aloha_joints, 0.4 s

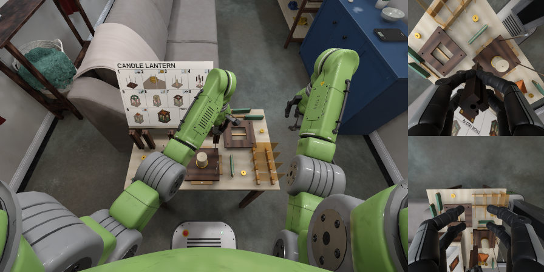R joints 20 -9 89 34 118 150 -82, 495 -347 1106, 0 0 -100, -100 -1 0, 40, tips 19 -28 147, 18 28 147, -18 28 147, -18 -28 147. L joints -31 4 65 38 132 134 118, 501 -60 1040, 1 -4 -100, -72 69 -3, 0, tips 19 7 146, 18 -7 146, -18 -9 147, -18 7 146. Torso joints 844. Base. Camera 101 -2 1674, 50 0 -87, 0 -100 0
[-0.536, 0.072, 1.141, 0.655, 2.306, 2.333, 2.058, 0.00, 0.019, 0.007, 0.146, 0.018, -0.007, 0.146, -0.018, -0.009, 0.147, -0.018, 0.007, 0.146, 0.345, -0.164, 1.556, 0.589, 2.060, 2.619, -1.437, 0.32, 0.019, -0.028, 0.147, 0.018, 0.028, 0.147, -0.018, 0.028, 0.147, -0.018, -0.028, 0.147, 0.844, 0.000, 0.000, 0.000]

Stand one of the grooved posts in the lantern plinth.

[-0.538, 0.076, 0.962, 0.695, 2.451, 2.102, 2.201, 0.00, 0.018, -0.005, 0.140, 0.020, 0.011, 0.137, -0.016, 0.010, 0.138, -0.016, -0.011, 0.137, 0.346, -0.163, 1.555, 0.589, 2.061, 2.618, -1.437, 0.32, 0.019, -0.028, 0.147, 0.018, 0.028, 0.147, -0.018, 0.028, 0.147, -0.018, -0.028, 0.147, 0.845, 0.000, 0.000, 0.000]
